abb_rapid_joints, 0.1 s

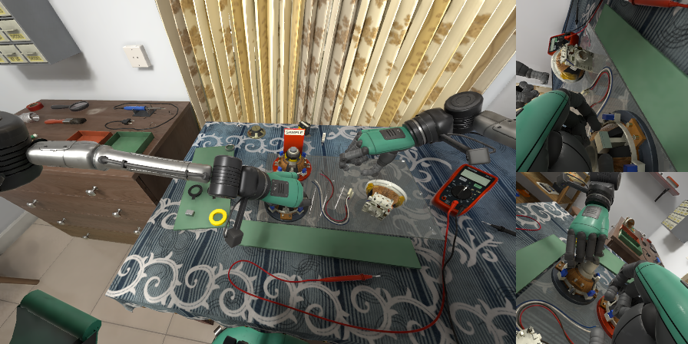R joints 89 38 -84 71 139 -73 -86, 543 -75 106, -9 33 -94, -26 90 34, 22, tips 17 21 106, 17 73 108, 6 44 74, -10 40 66, -22 39 59. L joints 99 58 -110 129 41 -34 5, 458 68 48, 48 5 -88, -16 99 -3, 17, tips 16 -24 107, 17 -69 108, 7 -43 69, -10 -41 60, -21 -39 55. Torso joints 180. Base. Head 18 36. Camera 172 27 473, 63 25 -73, 30 -95 -6
T_ROB_R: MoveAbsJ [88.9,38.3,-84.2,70.6,138.5,-73.3,-85.7], vmax, fine, tool0;
T_ROB_R: g_MoveTo 21.7;
T_ROB_R: Set_thumb [16.8,21.4,106.2];
T_ROB_R: Set_index [16.7,72.6,107.6];
T_ROB_R: Set_middle [6.3,43.6,74.0];
T_ROB_R: Set_ring [-10.0,40.0,65.7];
T_ROB_R: Set_little [-21.5,38.8,59.2];
T_ROB_L: MoveAbsJ [99.3,58.3,-110.4,129.2,41.4,-33.6,4.6], vmax, fine, tool0;
T_ROB_L: g_MoveTo 16.8;
T_ROB_L: Set_thumb [16.1,-24.5,107.2];
T_ROB_L: Set_index [17.2,-69.5,108.3];
T_ROB_L: Set_middle [6.7,-43.0,69.0];
T_ROB_L: Set_ring [-9.6,-41.2,60.3];
T_ROB_L: Set_little [-21.4,-39.1,54.9];
Set_torso [180.2];
Set_base [0.0,0.0,0.0];
Set_head [18.0,35.9];

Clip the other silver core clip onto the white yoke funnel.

T_ROB_R: g_MoveTo 22.1;
T_ROB_R: Set_thumb [16.8,21.2,106.3];
T_ROB_R: Set_index [16.2,73.1,107.6];
T_ROB_R: Set_middle [6.3,43.2,73.9];
T_ROB_R: Set_little [-21.1,38.9,58.6];
T_ROB_L: MoveAbsJ [99.6,58.4,-110.4,129.3,41.8,-33.7,4.5], vmax, fine, tool0;
T_ROB_L: g_MoveTo 15.9;
T_ROB_L: Set_thumb [16.5,-25.3,106.7];
T_ROB_L: Set_index [17.2,-69.1,108.0];
T_ROB_L: Set_middle [6.7,-43.2,72.9];
T_ROB_L: Set_ring [-9.6,-38.8,63.4];
T_ROB_L: Set_little [-21.4,-39.2,56.6];
